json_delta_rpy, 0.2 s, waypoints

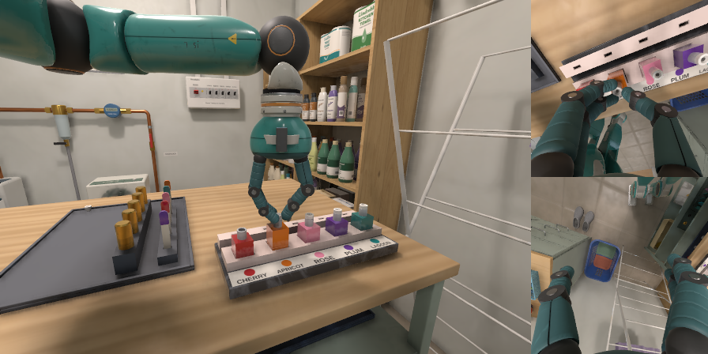R 329 -270 377, 0 0 -100, 0 100 0, 126, tips 0 -75 146, 12 74 147, -12 74 147. L 426 290 96, 0 0 -100, 69 -73 0, 4, tips 0 11 146, 12 -11 146, -12 -8 146. Base. Head 45 14. Camera 174 67 238, 68 69 -25, 71 -70 0

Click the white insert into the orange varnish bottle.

{"right": {"position": {"x": -0.2, "y": 0.0, "z": 0.1}, "index": {"index_x": 0.0, "index_y": -0.1, "index_z": 0.0}, "middle": {"middle_x": 0.0, "middle_y": -0.1, "middle_z": 0.0}}, "left": {"position": {"x": -0.1, "y": 0.0, "z": -9.4}, "rotation": {"roll": 0.0, "pitch": 0.1, "yaw": 0.0}, "grip": 0.00, "thumb": {"thumb_x": 0.0, "thumb_y": -3.0, "thumb_z": -1.0}, "index": {"index_x": 0.0, "index_y": 2.5, "index_z": -0.5}, "middle": {"middle_x": 0.0, "middle_y": 2.0, "middle_z": -0.5}}, "base": {"forward": -0.1, "left": 0.1, "turn_left": 0.0}, "head": {"pan": -0.1, "tilt": 0.0}}
